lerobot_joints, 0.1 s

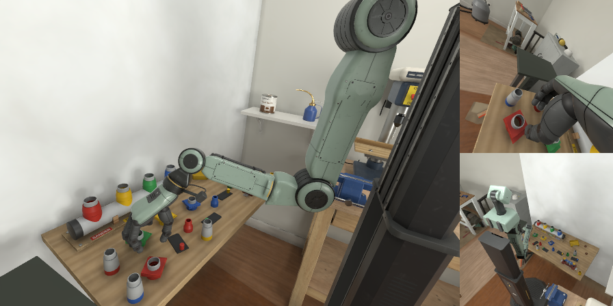R joints -19 -2 106 21 -73 -36, 479 229 118, 1 0 -100, 58 81 0, 47, tips 20 23 148, 31 89 150, 8 89 149, -14 48 79. Torso joints 799. Base. Camera 120 588 610, 35 -85 -38, -90 -41 10
{"j1.pos": -19.0, "j2.pos": -2.3, "j3.pos": 105.6, "j4.pos": 21.2, "j5.pos": -72.6, "j6.pos": -36.2, "grip.pos": 41, "thumb_x.pos": 19.6, "thumb_y.pos": 23.0, "thumb_z.pos": 148.4, "index_x.pos": 30.6, "index_y.pos": 89.1, "index_z.pos": 150.1, "middle_x.pos": 8.5, "middle_y.pos": 89.2, "middle_z.pos": 149.5, "ring_x.pos": -13.7, "ring_y.pos": 48.4, "ring_z.pos": 79.3, "t1.pos": 798.7, "forward.pos": 0.0, "left.pos": 0.0, "turn_left.pos": 0.0}

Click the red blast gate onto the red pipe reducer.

{"j1.pos": -19.0, "j2.pos": -2.2, "j3.pos": 105.7, "j4.pos": 21.2, "j5.pos": -73.1, "j6.pos": -36.1, "grip.pos": 41, "thumb_x.pos": 19.7, "thumb_y.pos": 22.5, "thumb_z.pos": 148.5, "index_x.pos": 30.6, "index_y.pos": 89.7, "index_z.pos": 150.0, "middle_x.pos": 8.5, "middle_y.pos": 89.8, "middle_z.pos": 149.5, "ring_x.pos": -13.7, "ring_y.pos": 48.5, "ring_z.pos": 78.9, "t1.pos": 798.6, "forward.pos": 0.0, "left.pos": 0.0, "turn_left.pos": 0.0}
